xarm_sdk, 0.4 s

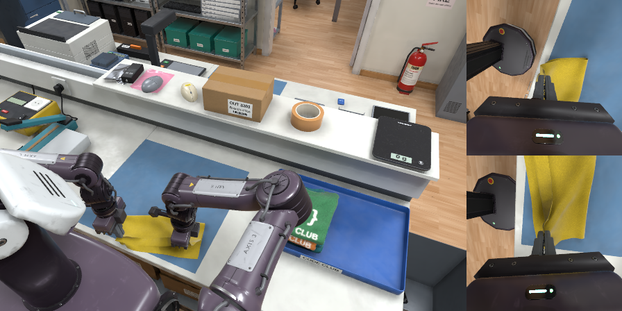R 389 29 61, 2 9 -100, 97 25 4, 2. L 335 241 62, -2 -8 -100, 97 25 -4, 2. Base. Camera -15 -320 975, 64 28 -72, 40 -92 -1
right.set_servo_cartesian([389.3, 29.2, 60.6, 177.6, -4.9, 104.5])
right.set_gripper_position(15)
left.set_servo_cartesian([335.1, 240.6, 61.5, -177.8, 4.0, 104.4])
left.set_gripper_position(13)
base.move(0.0, 0.0, 0.0)

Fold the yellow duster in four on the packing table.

right.set_servo_cartesian([403.4, 28.2, 88.8, 176.7, -5.2, 104.7])
right.set_gripper_position(0)
left.set_servo_cartesian([345.9, 244.9, 88.5, -182.3, 4.2, 104.6])
left.set_gripper_position(30)
base.move(0.0, 0.1, 0.0)
